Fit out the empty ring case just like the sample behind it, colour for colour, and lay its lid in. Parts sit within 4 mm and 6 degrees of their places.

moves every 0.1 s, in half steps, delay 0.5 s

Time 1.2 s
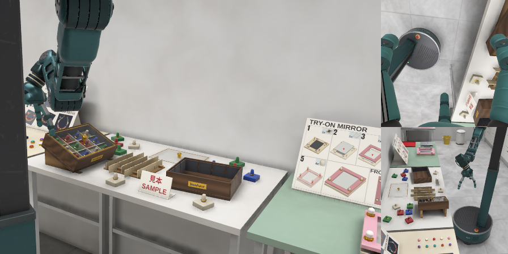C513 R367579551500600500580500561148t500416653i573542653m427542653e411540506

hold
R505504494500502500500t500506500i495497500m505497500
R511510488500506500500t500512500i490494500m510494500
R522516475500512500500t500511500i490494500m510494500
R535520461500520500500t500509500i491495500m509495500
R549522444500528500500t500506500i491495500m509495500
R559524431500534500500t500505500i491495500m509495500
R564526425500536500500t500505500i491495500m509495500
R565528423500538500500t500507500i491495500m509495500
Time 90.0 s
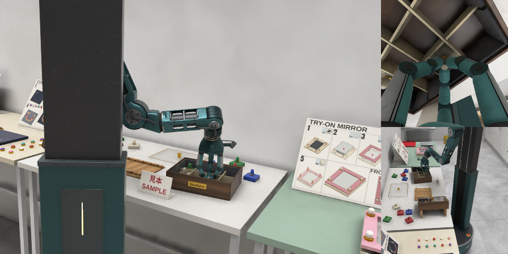C513 R524618559499600494487494401007t500488652i510506652m489506652e456559545

R500494500t500498500i501501500m499501500
R500488500t500498499i502501499m498501499
R499478501t500498499i502501499
R496460507500498500500t500494500i506503500m495503500
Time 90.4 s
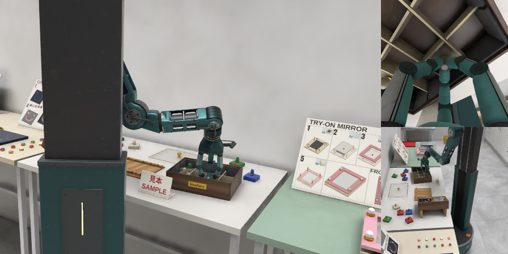C513 R524618559499600494487494401008t500488652i510506653m489507652e456559544

R492450514500496500500
R483454530500492500500m497502500
R469468548500488500500m499501500
R457480567500484500500
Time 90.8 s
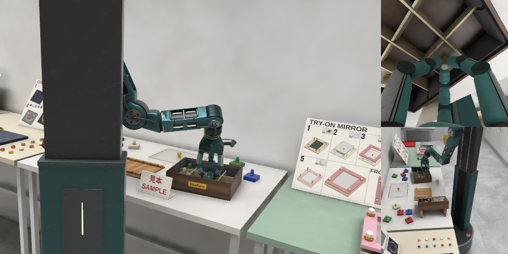C513 R524616559499600494487494401012t500486652i512507652m487508652e456559544

R449490581501480501500
R444494587501478501500
R441498587501478501500
R439502586501478501500
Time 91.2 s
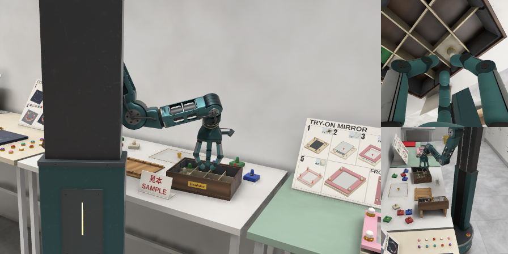C513 R521606564500600494492494401023t500480652i517510653m482510652e456560546

R438504584501478501500
R435504584503478500500
R434504583503476500500
R431506580501476501500
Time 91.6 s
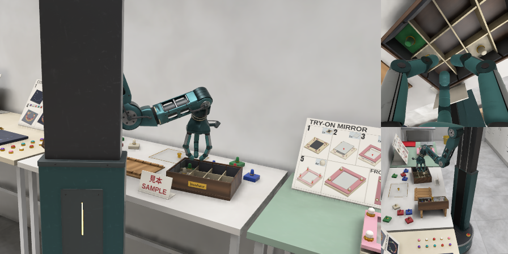C513 R510604581501600494506494400024t500480652i518510653m482510652e450562550

R429506579501476501500
R428508578503478503500
R426508576504478501500
R425508575504476501500
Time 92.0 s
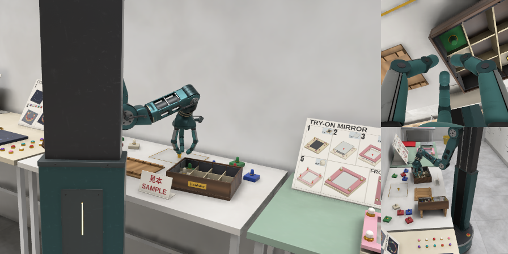C513 R499605597501600495521495402024t500480652i518510653m482510652e444563555

R423508571501476501500
R423506571501478501500
R420506571503478503500
R419508567503476503500
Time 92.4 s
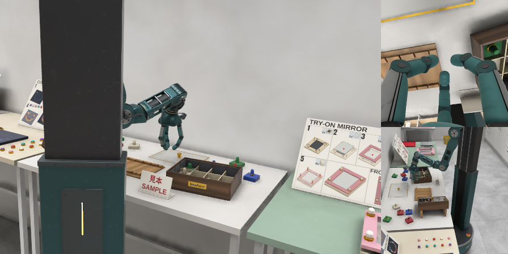C513 R482606616501600496539496408024t500480652i518510653m482510652e440563559

R417508565503476500500
R416508564503478500500
R413508561503478503500
R412508560503476503500
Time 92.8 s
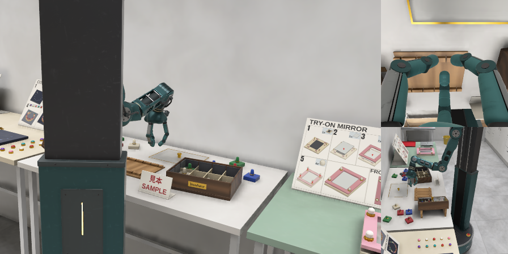C513 R465608631502600497554496416024t500480652i518510653m482510652e437563564

R413508558501476501500
R411508557501478501500
R410508556503478503500
R408510551503478503500
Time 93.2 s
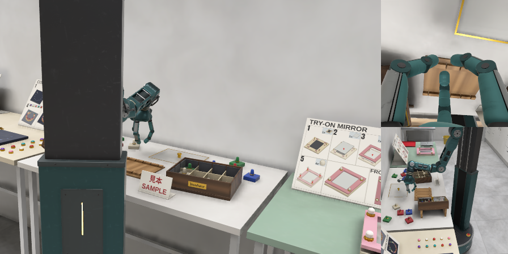C513 R447610645502600498568497427024t500480652i518510653m482510652e434561571

R411512548501478501500
R421514541501480501500
R433514533501484501500
R454516523501490501500
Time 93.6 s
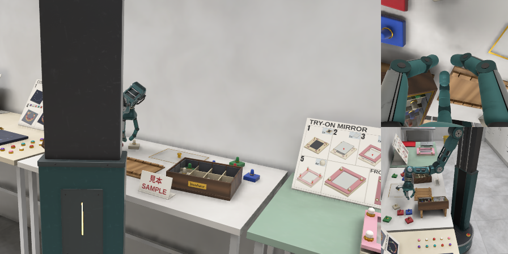C513 R428612657502600499579498439024t500480652i518510653m482510652e430558581

R472514512500494503500
R487508505
hold
R500500500
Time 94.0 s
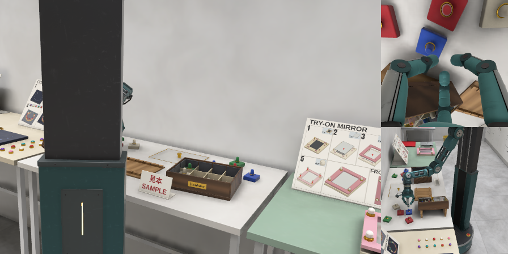C513 R411615667501600500588499452024t500480652i518510653m482510652e424552592

hold
R500502500t500503500i497498500m501499501
R500514500t500505500i495497500m503498501
R501524501501500499500t500505500
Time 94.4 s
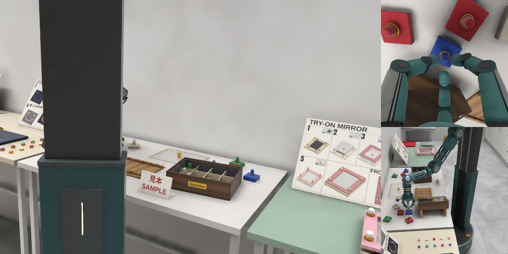C513 R405617670500600500590500456024t500480652i518510653m482510652e422548597

R501520501t500505500i495497500m505497500
R500510500t500505500i495497500m505497500
Rt500505500i495497500m505497500
Rt500500499i499499499m505497499
R500496497t500504498i494496496m506497497
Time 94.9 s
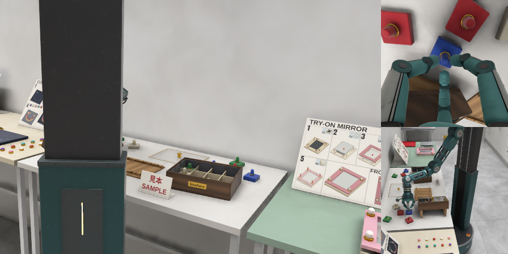C513 R405617670500600500590500455022t500481652i517510653m483510652e422548597

R500486497t500510495i486492491m513493492
R505464494500502500500t500515493i481489488m518490488
R515444487500506500500t500511494i485491491m514492491
R530430471499512501500t500512494i484491490m515491490
